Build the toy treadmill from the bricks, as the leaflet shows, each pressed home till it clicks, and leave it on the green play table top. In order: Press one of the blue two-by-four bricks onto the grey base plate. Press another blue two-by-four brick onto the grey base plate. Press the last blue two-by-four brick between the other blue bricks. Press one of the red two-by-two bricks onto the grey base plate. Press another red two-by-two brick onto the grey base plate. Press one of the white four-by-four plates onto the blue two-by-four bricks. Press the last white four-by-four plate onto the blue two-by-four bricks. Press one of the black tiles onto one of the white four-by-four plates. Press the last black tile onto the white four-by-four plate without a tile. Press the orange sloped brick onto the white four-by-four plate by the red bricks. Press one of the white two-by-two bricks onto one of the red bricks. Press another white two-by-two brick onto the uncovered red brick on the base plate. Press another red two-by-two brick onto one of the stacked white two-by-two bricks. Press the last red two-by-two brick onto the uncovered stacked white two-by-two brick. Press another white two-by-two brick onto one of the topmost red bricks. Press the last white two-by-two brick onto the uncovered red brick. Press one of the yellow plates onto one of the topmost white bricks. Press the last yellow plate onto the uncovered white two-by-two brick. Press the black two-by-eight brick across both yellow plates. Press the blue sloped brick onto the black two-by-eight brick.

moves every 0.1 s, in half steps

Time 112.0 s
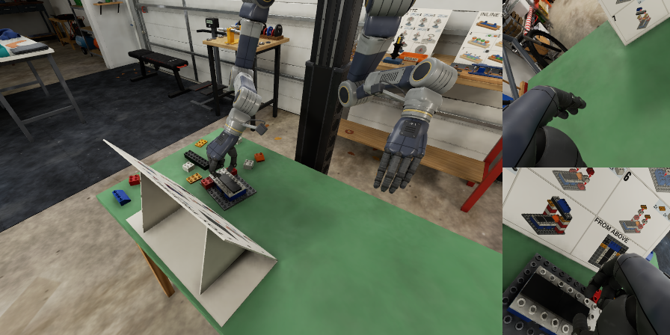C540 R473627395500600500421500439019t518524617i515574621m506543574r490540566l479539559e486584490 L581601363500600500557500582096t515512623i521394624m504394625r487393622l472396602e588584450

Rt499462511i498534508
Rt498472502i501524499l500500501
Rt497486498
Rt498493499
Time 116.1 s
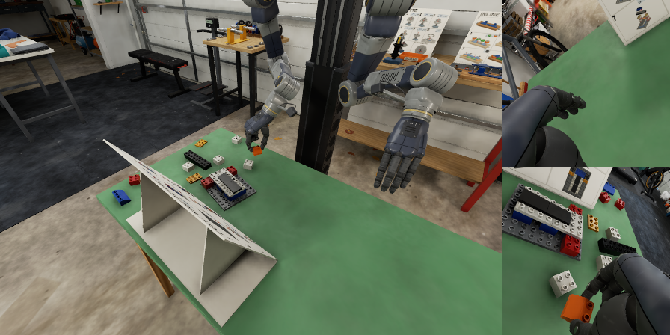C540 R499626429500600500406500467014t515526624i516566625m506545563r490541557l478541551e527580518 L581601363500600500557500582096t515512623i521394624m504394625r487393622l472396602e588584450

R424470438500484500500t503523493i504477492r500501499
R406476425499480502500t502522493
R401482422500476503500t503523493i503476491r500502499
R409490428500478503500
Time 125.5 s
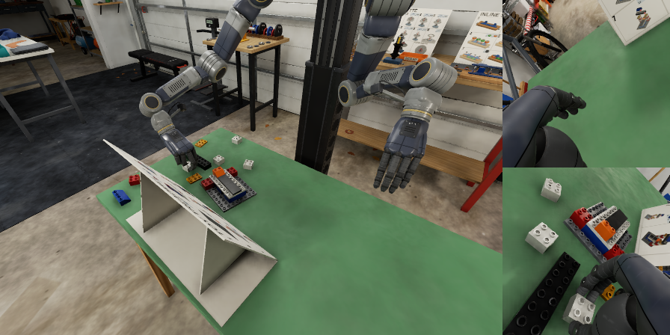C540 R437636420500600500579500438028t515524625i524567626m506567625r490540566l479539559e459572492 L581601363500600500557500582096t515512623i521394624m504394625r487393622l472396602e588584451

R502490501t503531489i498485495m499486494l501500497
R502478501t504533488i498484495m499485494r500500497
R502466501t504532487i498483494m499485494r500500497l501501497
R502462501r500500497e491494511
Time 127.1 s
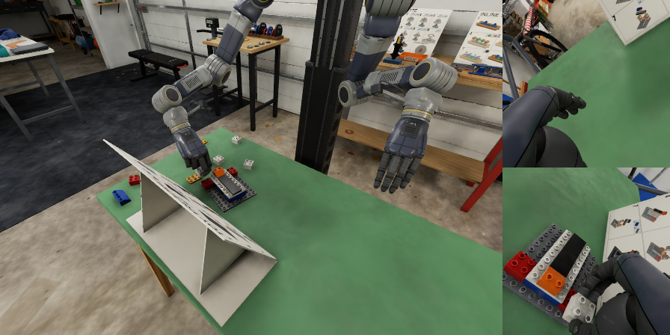C540 R455625399501600501563500423026t516526624i523567625m506566625r490543556l478542551e463574487 L581601363500600500557500582096t515512623i521394624m504394625r487393622l472396602e588584451

R528510466498508499500t502528490i499485495m500487495
R516506484
R505502497499502502500
hold
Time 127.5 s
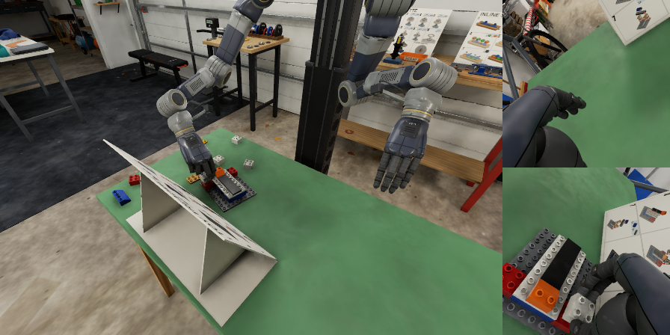C540 R459626394501600500560499420026t515526624i524566625m506567625r490543556l478542551e465574485 L581601363500600500557500582096t515512623i521394624m504394625r487393622l472396602e588584451

hold
R500508503e497498503
R500516503497500500500e499500504
R499516502
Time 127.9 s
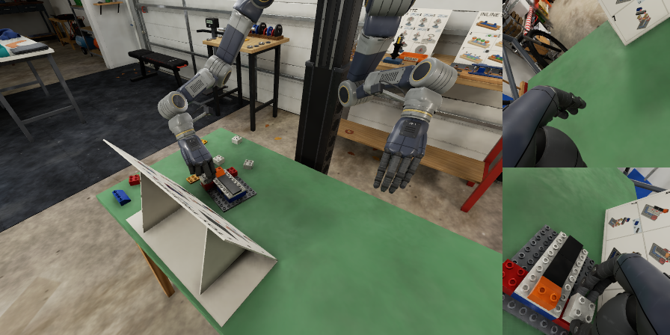C540 R458628394501600499560499420026t515526624i524566625m506567625r490543556l478542551e464574486 L581601363500600500557500582096t515512623i521394624m504394625r487393622l472396602e588584451

R500510503500500500500t503527491r499500500
R503504503
R506502505
hold
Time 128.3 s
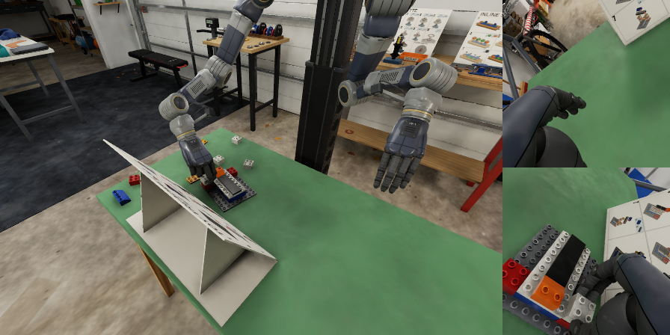C540 R459629394501600499560499420026t515526624i524566625m506566625r490543556l478542551e465575486 L581601363500600500557500582096t515512623i521394624m504394625r487393622l472396602e588584451

hold
hold
R500504503t504531488i497484495m499486494
R502508504t504532488m499485494
R502512504
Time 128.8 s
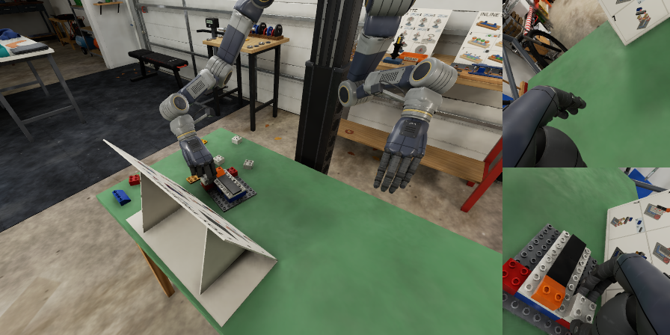C540 R459630394501600499560499420025t515526624i523566625m506566625r490543556l478542551e465575486 L581601363500600500557500582096t515512623i521394624m504394625r487393622l472396602e588584451

R503516505502500501500
R502520507
R502522507
R504520508503500500500
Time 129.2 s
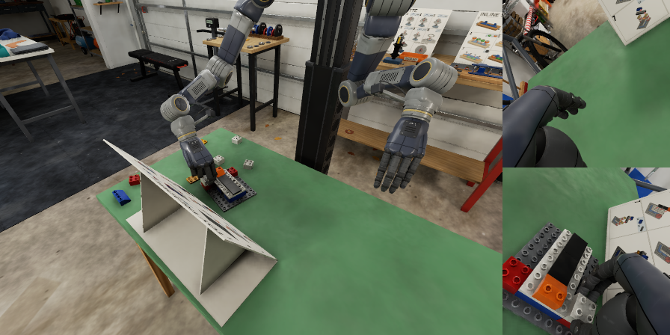C540 R459631394500600498560499420025t514526624i523567625m506566625r490543556l478542551e466575486 L581601363500600500557500582096t515512623i521394624m504394625r487393622l472396602e588584451

hold
hold
R502508504t502517495i500491497m500492497
R500500503501500498500t500501500i500500501m500499500
R499500502t500499500i500501500m500501500
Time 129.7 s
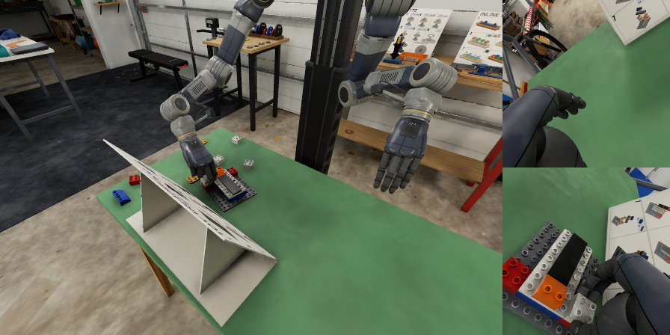C540 R459630394500600499560499420027t514525624i523567625m506567625r490543556l478542551e465575486 L581601363500600500557500582096t515512623i521394624m504394625r487393622l472396602e588584450

R500496503t500498500i499503500m500502500
R500478503t500497500i499503500m500503500
R502458504t500492500i500507500m500508500r500499502l500499501
R506450521500498500500t500486500i501514500m500514500r501497503l501497503
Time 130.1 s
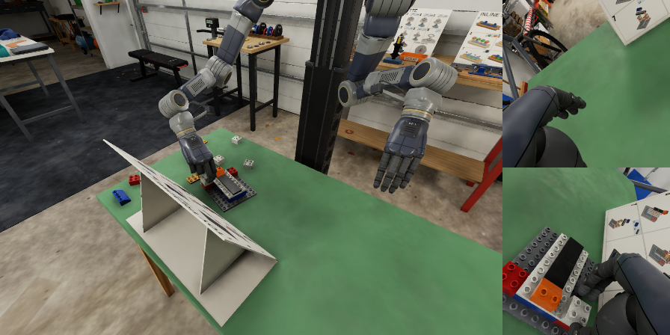C540 R459627394501600499560499420033t514522624i522571626m506570625r490543556l478542551e465575486 L581601363500600500557500582096t515512623i521394624m504394625r487393622l472396602e588584451

R513456544500496500500t501489500r500498506l500499504
R525474577500492500500r500499504l500499503
R533490608500488500500l500500502e561534571
R538502621500484500500r500500502l500500503
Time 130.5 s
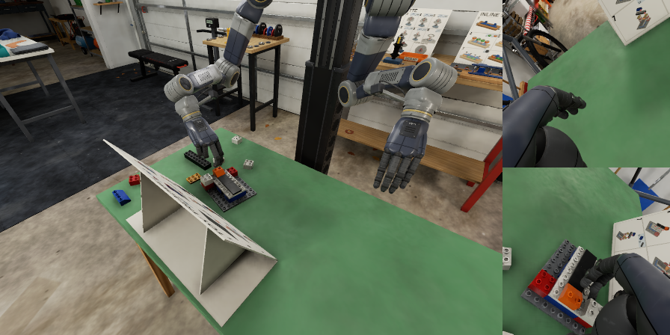C540 R463620410500600499564499423059t515510624i523584626m506583625r490540562l478539555e473580498 L581601363500600500557500582096t515512623i521394624m504394625r487393622l472396602e588584451

R538512624503482500500r500500502
R538520621503482500500r500500502l501500502
R537522619503482500500r500500502l501500502
R537522616503482500500r500500502
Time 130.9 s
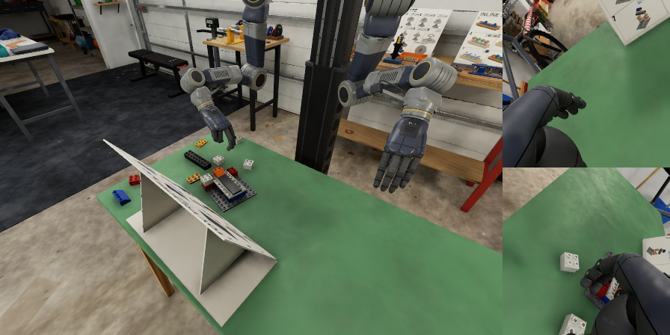C540 R471623437500600498573499432059t515510624i523584626m506583625r490540564l478539558e503587502 L581601363500600500557500582096t515512623i521394624m504394625r487393622l472396602e588584450

R538524614503482500500r500500502
R536526604503486500500
R532524591504488498500
R524522569l500499500
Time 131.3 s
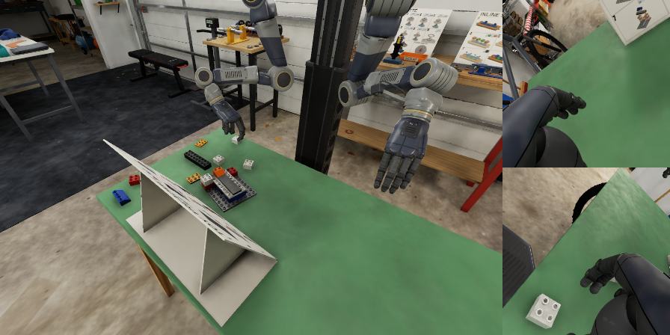C540 R477628456500600498579499439059t515510624i523584626m506583625r490540566l479540559e527583488 L581601363500600500557500582096t515512623i521394624m504394625r487393622l472396602e588584450

R515520548503494500500
R507514526
hold
R502500501
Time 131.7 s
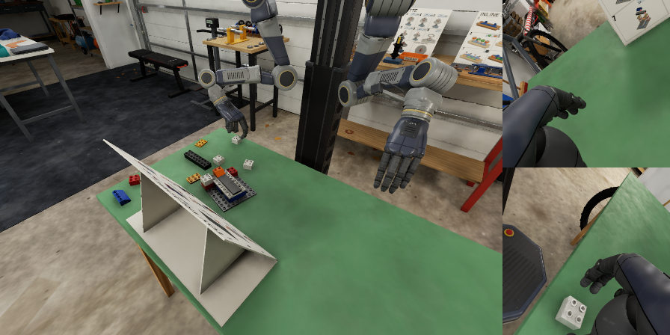C540 R480631465500600499581499441059t515510624i523584626m506583625r490540566l478539559e529582487 L581601363500600500557500582096t515512623i521394624m504394625r487393622l472396602e588584450

hold
R502502501t500505500i500496500m501496500
R502514501t500513500i500488500m501488500
R503526500500502500500t500513500i500488500m500488500
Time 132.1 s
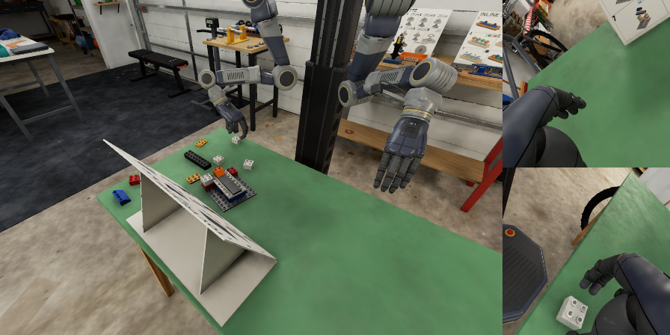C540 R480632465500600500581500442048t515515624i523579626m507578625r490540566l478539559e529582487 L581601363500600500557500582096t515512623i521394624m504394625r487393622l472396602e588584450

R503526500t500511500i500488500m500488500
R502518501t500509500i500494500m500495500
R499510502i500494500m500495500
Rt500503499i500496499m500497499
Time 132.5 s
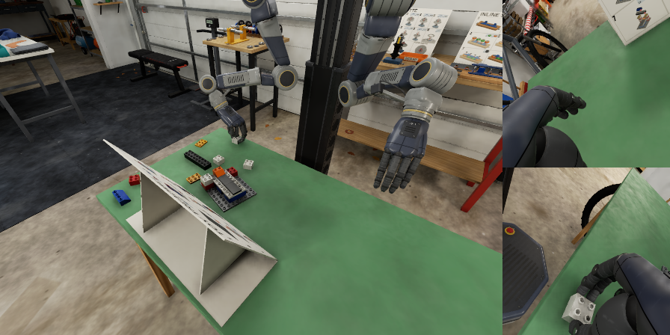C540 R480636464500600500581500441028t515525625i524569626m507569625r490540566l478539559e530582487 L581601363500600500557500582096t515512623i521394624m504394625r487393622l472396602e588584450

Rt501516495i499490497m499491497r500500497l501501498
R500500503t503528490i498484495m499485494
R502492501t504532488i498484495m499485494r500500497l501501497
R500480500t504533487i498482494m499483493r500500497
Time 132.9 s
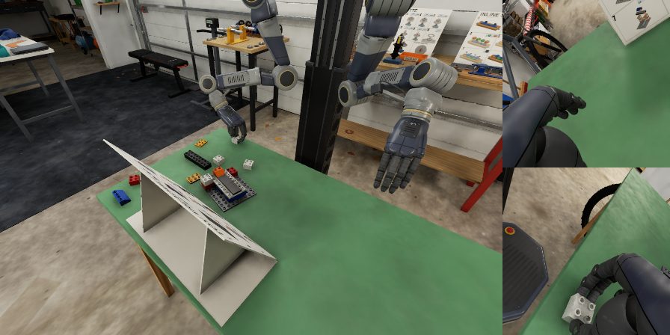C540 R480636465500600500581500441026t515526624i524567625m506567625r490540564l479540557e530582487 L581601363500600500557500582096t515512623i521394624m504394625r487393622l472396602e588584450

R500466500r500500497l500500498
R502460501r500500497l500500498
R502474501r500500497l500500498e497502510
Rt503530489m500484494l500501498
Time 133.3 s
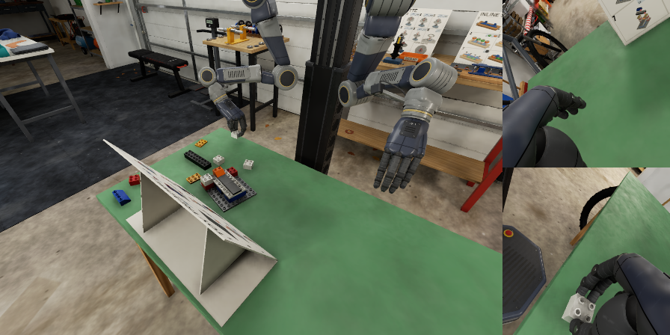C540 R480629464500600500581500441025t515526624i524567625m505567625r490540560l479540554e530582488 L581601363500600500557500582096t515512623i521394624m504394625r487393622l472396602e588584450

Rt503528490i498484495m500485495r500501497l500501498
Rt503527491m500486495l500501498
Rt502525492i498486496m500487495l500501498
Rt502523492i498487496m500488495r500501499
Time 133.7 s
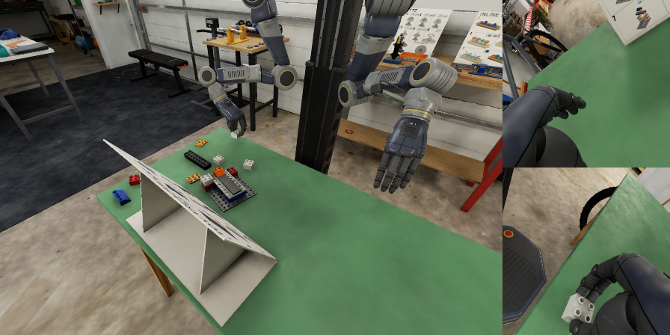C540 R480629464500600500581500441026t515526624i524567625m506567625r490541557l478541552e529582489 L581601363500600500557500582096t515512623i521394624m504394625r487393622l472396602e588584450

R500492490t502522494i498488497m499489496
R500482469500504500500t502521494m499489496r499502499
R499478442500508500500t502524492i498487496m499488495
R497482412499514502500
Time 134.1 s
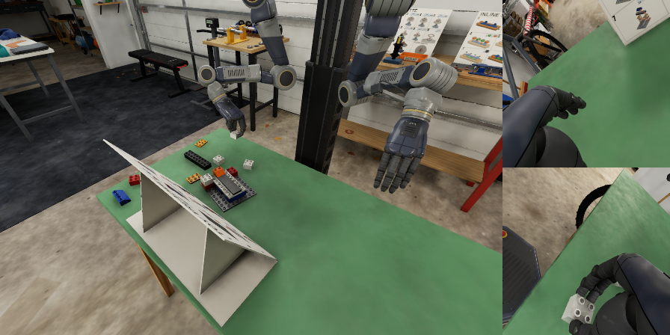C540 R480626457500600500579500438026t515525624i524566625m506566625r490543556l478542551e528583490 L581601363500600500557500582096t515512623i521394624m504394625r487393622l472396602e588584450

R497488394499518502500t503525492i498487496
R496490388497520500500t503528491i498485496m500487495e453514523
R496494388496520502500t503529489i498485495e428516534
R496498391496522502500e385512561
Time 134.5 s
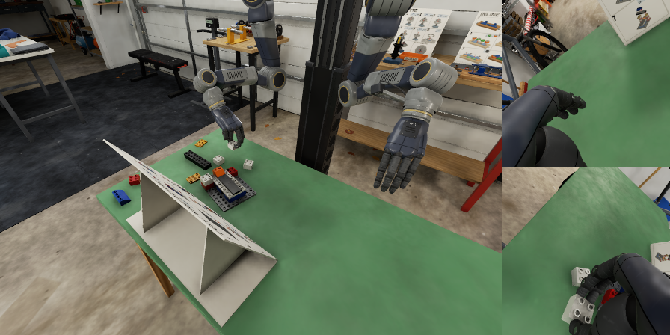C540 R479624436500600500571500429026t515525624i523566626m507566625r490543556l478542551e515586497 L581601363500600500557500582096t515512623i521394624m504394625r487393622l472396602e588584450

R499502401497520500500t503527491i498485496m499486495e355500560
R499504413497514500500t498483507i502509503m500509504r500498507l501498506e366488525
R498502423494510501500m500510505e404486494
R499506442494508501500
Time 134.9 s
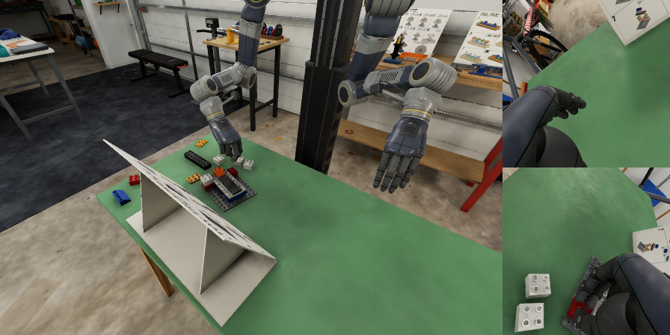C540 R479625414499600500561501421012t515535623i523562625m506562624r490541561l479540556e487584503 L581601363500600500557500582096t515512623i521394624m504394625r487393622l472396602e588584451

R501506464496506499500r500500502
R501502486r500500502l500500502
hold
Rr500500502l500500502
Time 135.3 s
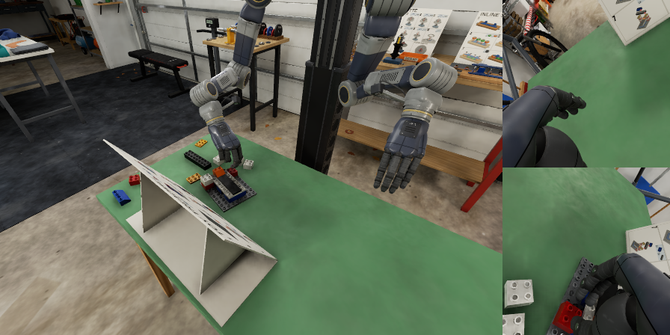C540 R479626409499600499559499420019t515529624i524564625m506564625r490541564l478540558e483584502 L581601363500600500557500582096t515512623i521394624m504394625r487393622l472396602e588584451

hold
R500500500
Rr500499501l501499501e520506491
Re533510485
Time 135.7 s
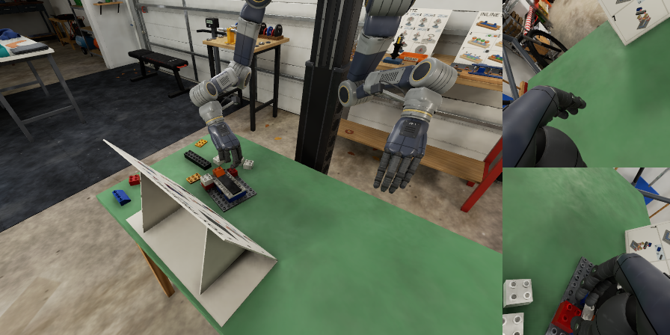C540 R479626409499600498559499419020t515529624i524564625m506564625r490541566l478539559e485584501 L581601363500600500557500582096t515512623i521394624m504394625r487393622l472396602e588584451

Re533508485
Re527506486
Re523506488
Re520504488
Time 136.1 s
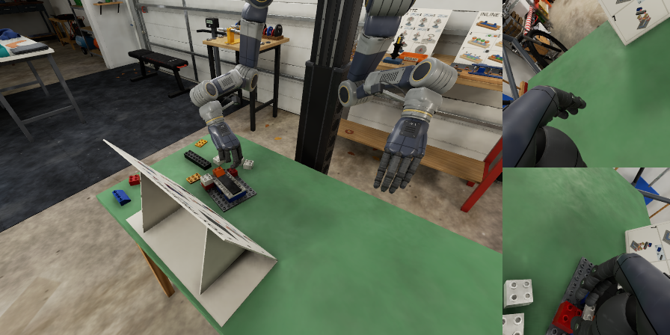C540 R479626409499600498559499420020t515529624i524564625m506564625r490540566l479539560e491586498 L581601363500600500557500582096t515512623i521394624m504394625r487393622l472396602e588584451

Re519502490
R502500507502504501500t500494500i500506500m500507500
R506500518502516501500t500486500i500515500m500515500
R507500529500530500500t500482500i500518500m500518500
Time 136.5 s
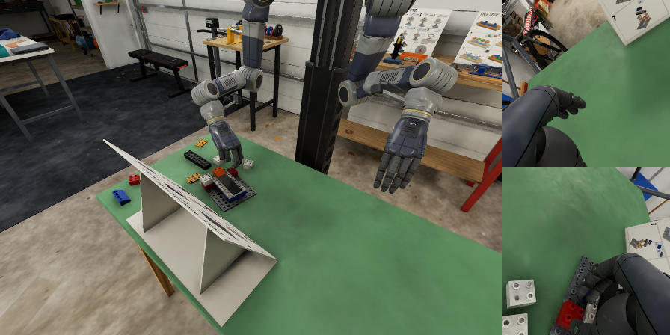C540 R479626410499600499557500418027t515526624i524568625m506568626r490540566l479539560e497586498 L581601363500600500557500582096t515512623i521394624m504394625r487393622l472396602e588584451

R511498537500544500500
R511496540500552500500t500493500
R511496537500556500500
R509498536500558500500e594480528
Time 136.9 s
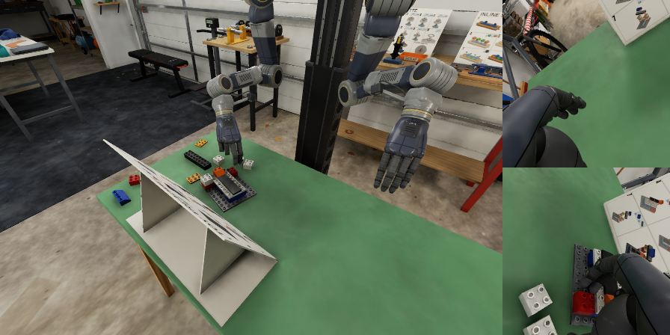C540 R481626419499600499521499402058t515510624i524583625m506584626r490540566l479539560e519585504 L581601363500600500557500582096t515512623i521394624m504394625r487393622l472396602e588584451

R509502536501556498500e588474528
R509506536501554498500e584466520
R507512529500548500500e567468519
R506518521500538500500e545476521
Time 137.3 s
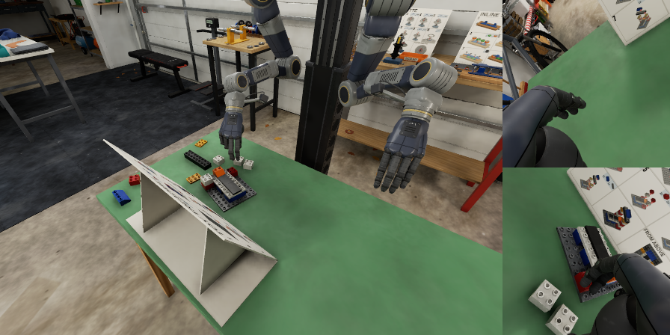C540 R483627425500600500484500401059t515510624i524583625m506584626r490540566l479539560e536579509 L581601363500600500557500582096t515512623i521394624m504394625r487393622l472396602e588584450

R504522514502528501500e526484516
R502520507502520501500e512490510
R500510503500510500500e503498505
hold
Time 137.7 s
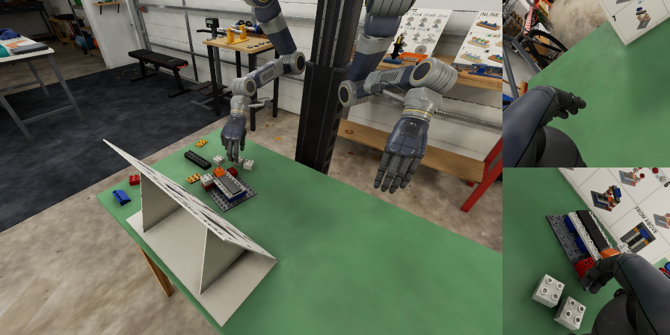C540 R484631427500600500465500406059t515510624i524583625m506584626r490540566l479539560e540576512 L581601363500600500557500582096t515512623i521394624m504394625r487393622l472396602e588584450

hold
R502500501
R502504501t500508500i500493500m500494500
R502518501t500514500i500487500m500488500
R502528501t500513500i500488500m500488500
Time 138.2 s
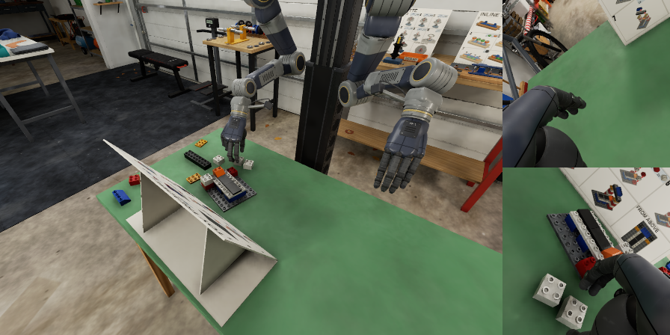C540 R484633427500600500465500406045t515517625i524576625m506577626r490540566l479539560e540577512 L581601363500600500557500582096t515512623i521394624m504394625r487393622l472396602e588584450

R500524500t500511500i500488500m500487500
R499516502t500501499i500499500m500498499
R499508502t501510497i499495499m500495498r500501498l500501498
Rt502524493i498490497m500490496r500500497l500500497
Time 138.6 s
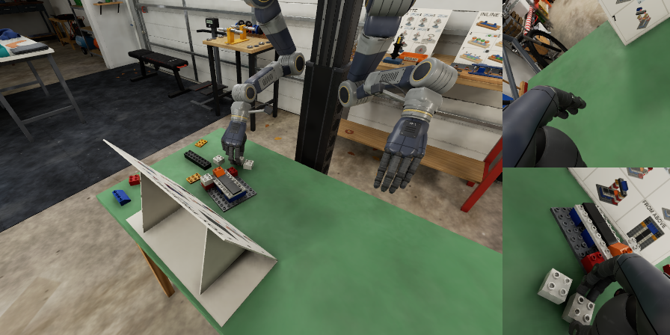C540 R484636427500600500465500406029t515525624i524569625m506569625r490540566l479539559e539577512 L581601363500600500557500582096t515512623i521394624m504394625r487393622l472396602e588584450

Rt503533488i498484495m499484494r500500497l501500497
R502498501t503531488i498484495r500500497l501501497
R502488501t503532488i498482495m499483494r500500497l501501497
R499476502r500500497
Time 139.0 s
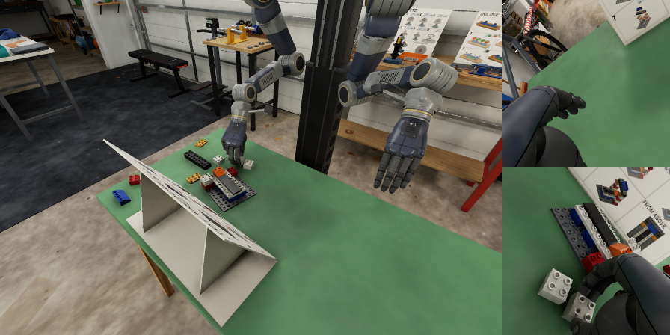C540 R484635427500600500465500406025t515527624i523568625m505568625r490540561l479540555e539577512 L581601363500600500557500582096t515512623i521394624m504394625r487393622l472396602e588584450

R499466502r500501497l500500498
R502462501t503531488i498484495m500485494r500501497l500500498
R502476501t503529489i498485495m500486494r500501497l500500498
Rt503528490i498486496m500487495l500501498
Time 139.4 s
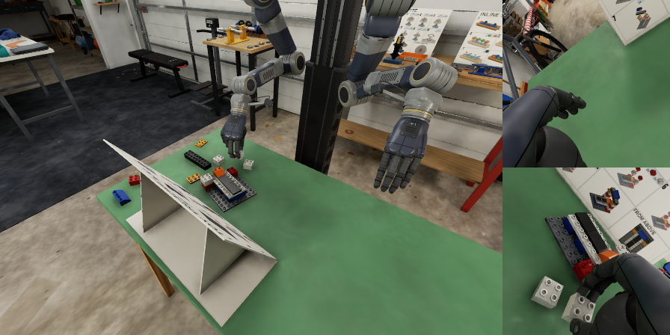C540 R484629427500600500465500406025t515527624i523567625m506567625r490541558l479540553e540577512 L581601363500600500557500582096t515512623i521394624m504394625r487393622l472396602e588584450

Rt502527491r500501498
Rt502526491i499487496l500501499
Rm500488495r500501499l500501499
Rt502525491r500501499
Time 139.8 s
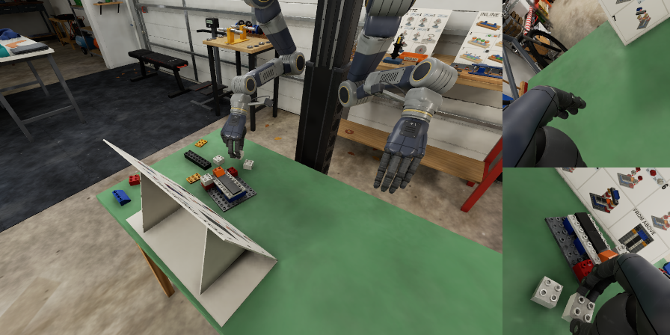C540 R484629427500600500465500406026t515526624i524567625m506567625r490542556l478541551e540577512 L581601363500600500557500582096t515512623i521394624m504394625r487393622l472396602e588584450

R498492496500492500500
R496482489500478500500
R494478479500462500500t503527491m499487495
R492482472500450500500t503528490i498486496
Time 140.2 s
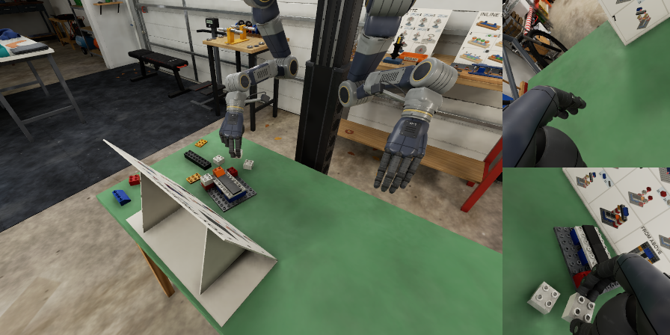C540 R483626425500600500481500402026t515526624i524567625m507567625r490543555l478542551e533580511 L581601363500600500557500582096t515512623i521394624m504394625r487393622l472396602e588584450

R490488468500444500500
R489492466498444499500
R489494466500444497500
R490496468501444498500
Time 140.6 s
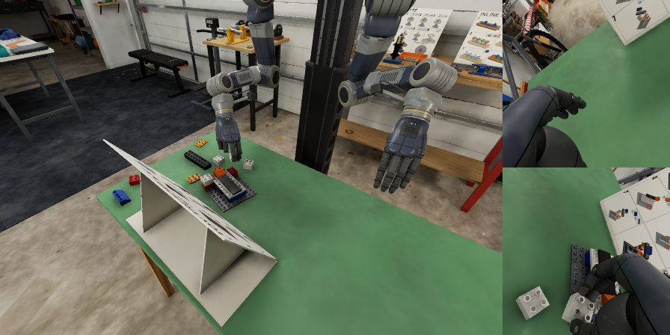C540 R481624416500600500528500404026t515526624i524567625m506567625r490543555l478542551e513586504 L581601363500600500557500582096t515512623i521394624m504394625r487393622l472396602e588584450

R491500470500448500500t503527491
R493502471500456500500
R493504476500466500500
R496508483498476499500
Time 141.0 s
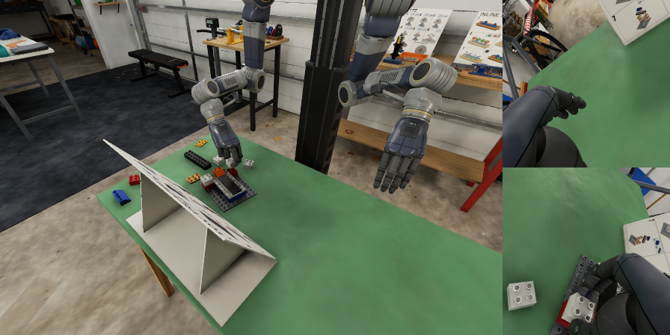C540 R479625410500600501556501417026t515526624i524567625m506567625r490543555l478542551e497587496 L581601363500600500557500582096t515512623i521394624m504394625r487393622l472396602e588584450

R498508490498486499500
hold
hold
R502508501500504500500
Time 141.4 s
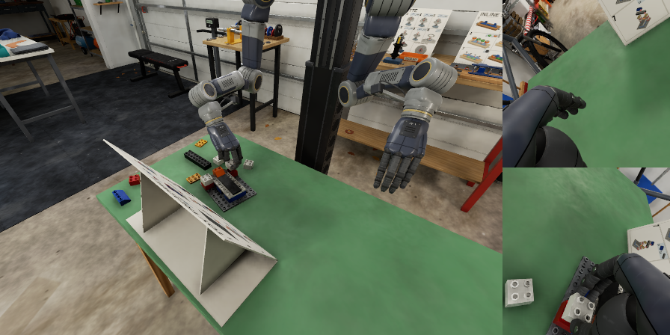C540 R479626409500600500559500419026t515526624i524567625m506567625r490543555l478542551e495586495 L581601363500600500557500582096t515512623i521394624m504394625r487393622l472396602e588584450

R500516500500506500500
R500516500
R499510502
R497504500
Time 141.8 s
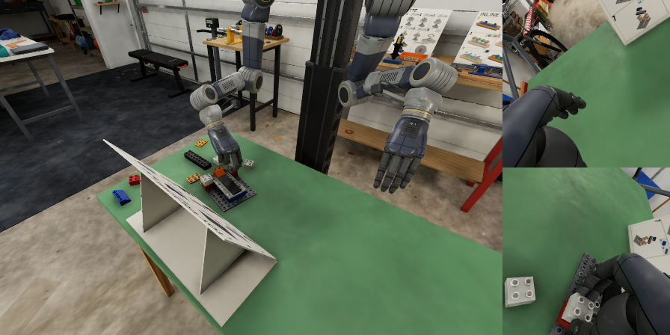C540 R478629409500600500558500418026t515526624i524567625m506567625r490543555l478542551e495586495 L581601363500600500557500582096t515512623i521394624m504394625r487393622l472396602e588584450

R496502499
hold
hold
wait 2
R500504503t504531488i498484494m499485494
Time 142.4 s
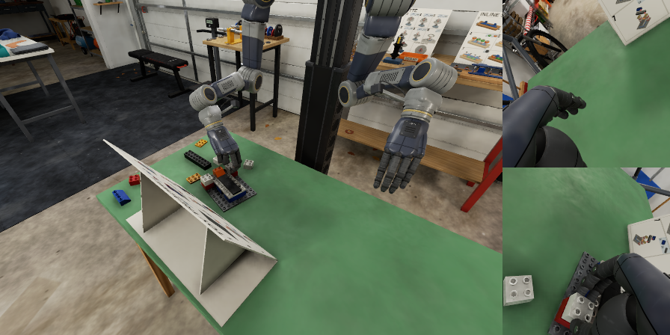C540 R478629408500600501558500418026t515526624i524567625m506567625r490543555l478542551e495586495 L581601363500600500557500582096t515512623i521394624m504394625r487393622l472396602e588584450

R500508503t504532487
R502512504
R502516504502502501500i497484495
R502520504
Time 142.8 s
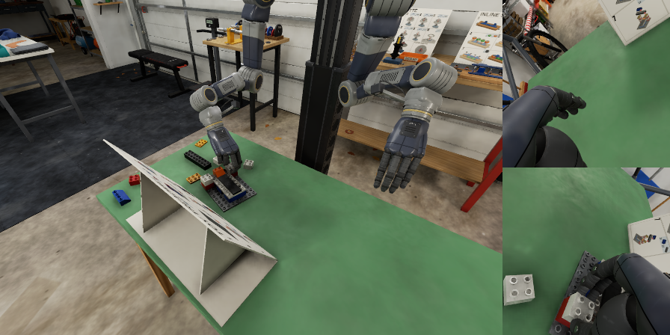C540 R478630409500600500557500418025t515527624i524567625m506567625r490543555l478542551e495586495 L581601363500600500557500582096t515512623i521394624m504394625r487393622l472396602e588584450

R502518507502500501500
R501518506
hold
R501518506
hold
R501516506t503525492i499488497m500488496
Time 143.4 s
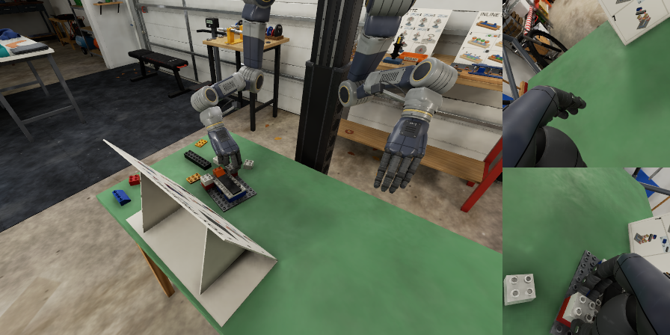C540 R478630409499600500557500418025t514527623i523567625m506567624r490543555l478542551e496586495 L581601363500600500557500582096t515512623i521394624m504394625r487393622l472396602e588584450

R500508503t501509498i500496499m500496499
R500500500501500498500t500499500i500501500m500501500
R500500500t500498500i500502500m500502500
R499496502t500498500i499503500m500503500
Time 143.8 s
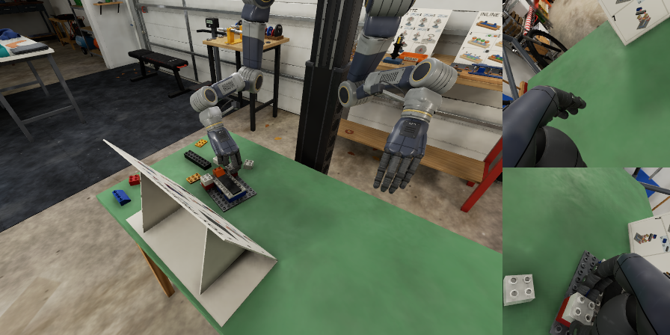C540 R478630408500600500557500418030t514524624i524569625m506569625r490543555l478542551e495587495 L581601363500600500557500582096t515512623i521394624m504394625r487393622l472396602e588584450

R500478503t500497500i500504500m500504500
R499456502500502500500t500488500i500512500m500511500r500500503l500498504
R482450503500516500500t500486500i500512500m500512500r500499504l500499503
R459454505501532498500i500509500r500498507l501498505
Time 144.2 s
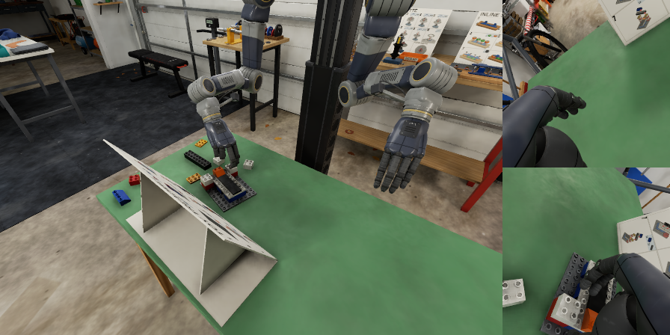C540 R475622409500600501550500413054t514512624i523581625m506581625r490542559l478540554e495586495 L581601363500600500557500582096t515512623i521394624m504394625r487393622l472396602e588584450

R435468506501550496500t501496500m500504500r500499504l501499503
R418482505501564496500r500500504
R418492502502570494500r500500502l500500502
R422498498499570494500t500500501r500500502
